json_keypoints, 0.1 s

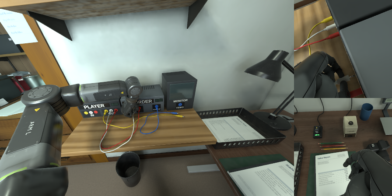R 459 -279 163, 38 42 -82, 18 -91 -38, 50, tips 15 2 125, 15 91 125, 7 43 74, -10 40 66, -21 39 60. L 505 402 32, 46 -9 -88, 56 -74 37, 0, tips 18 -36 106, 18 -57 108, 7 -45 62, -10 -43 56, -22 -42 51. Base. Head 33 22. Camera 158 50 408, 71 50 -50, 53 -84 -9
{"right": {"points": [412.7, -329.5, 261.2, 452.3, -247.3, 175.8, 465.0, -310.5, 149.3], "thumb": [15.2, 2.4, 124.7], "index": [14.9, 91.0, 125.0], "middle": [6.6, 43.4, 73.6], "ring": [-10.0, 40.3, 66.3], "little": [-21.1, 38.8, 59.8]}, "left": {"points": [449.3, 413.3, 137.7, 510.6, 394.9, 35.7, 499.4, 409.9, 28.2], "thumb": [17.8, -35.5, 105.9], "index": [18.5, -56.6, 107.8], "middle": [6.6, -45.0, 62.1], "ring": [-10.0, -42.8, 55.5], "little": [-21.9, -42.1, 50.7]}, "base": [0.0, 0.0, 0.000], "head": [0.569, 0.383]}

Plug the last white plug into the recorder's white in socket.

{"right": {"points": [412.8, -329.5, 261.1, 452.4, -247.3, 175.8, 465.0, -310.4, 149.3], "thumb": [15.0, 2.7, 124.7], "index": [15.4, 90.5, 124.9], "middle": [6.6, 43.4, 73.7], "ring": [-10.0, 40.4, 66.2], "little": [-20.8, 38.7, 59.9]}, "left": {"points": [455.3, 418.6, 137.0, 517.0, 399.5, 35.4, 505.9, 414.4, 27.8], "thumb": [18.3, -43.0, 102.4], "index": [19.5, -49.5, 103.7], "middle": [6.6, -45.0, 62.0], "ring": [-10.2, -43.0, 55.2], "little": [-21.4, -41.6, 51.1]}, "base": [0.1, 0.0, 0.000]}
